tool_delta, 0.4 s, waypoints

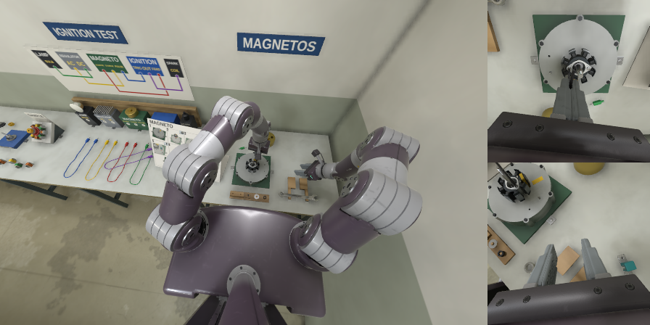R 293 754 388, -43 79 44, 73 1 69, 40. L 73 727 454, 1 100 0, -96 1 30, 3. Base. Camera 1688, 0 87 50, 100 0 0

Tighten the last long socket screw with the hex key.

R500500500 L501499501500501612497 B500500500
